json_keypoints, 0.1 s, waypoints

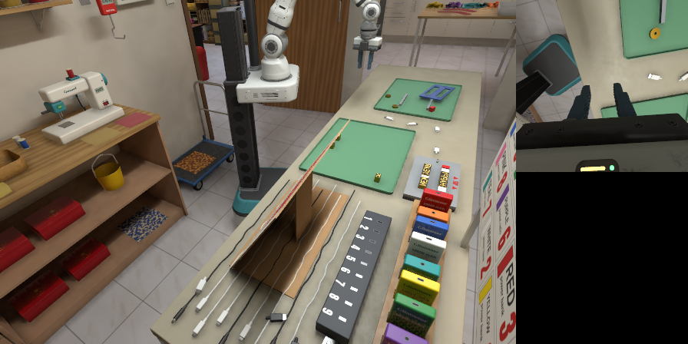R 478 -65 202, 1 0 -100, 87 -50 1, 34. Base. Camera 244 -1479 642, -18 78 -59, 98 16 -9
{"arm": {"points": [477.2, -64.1, 322.3, 454.6, -51.0, 202.1, 501.3, -78.1, 202.4]}, "base": [0.0, 0.0, 0.000]}

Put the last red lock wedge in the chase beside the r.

{"arm": {"points": [480.1, -66.5, 320.6, 456.8, -53.3, 200.5, 503.7, -80.0, 200.6]}, "base": [45.3, 3.9, -0.189]}
